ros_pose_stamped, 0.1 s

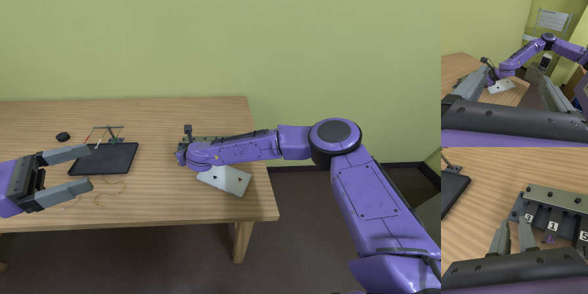R 655 6 62, 74 26 -63, 33 -94 0, 19. L 420 191 311, 27 -96 -7, -96 -27 3, 94. Camera 129 -19 598, 69 -16 -70, -23 -97 0
right_pose: {position: {x: 0.6549, y: 0.0063, z: 0.0616}, orientation: {x: -0.889, y: -0.152, z: -0.426, w: 0.073}}
right_gripper: {position: 0.0192}
left_pose: {position: {x: 0.4196, y: 0.1914, z: 0.3109}, orientation: {x: 0.588, y: -0.434, z: 0.538, w: 0.419}}
left_gripper: {position: 0.0940}

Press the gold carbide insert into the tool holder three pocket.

right_pose: {position: {x: 0.6541, y: 0.0051, z: 0.0654}, orientation: {x: -0.889, y: -0.154, z: -0.426, w: 0.074}}
right_gripper: {position: 0.0302}
left_pose: {position: {x: 0.4201, y: 0.1911, z: 0.3109}, orientation: {x: 0.588, y: -0.434, z: 0.538, w: 0.419}}
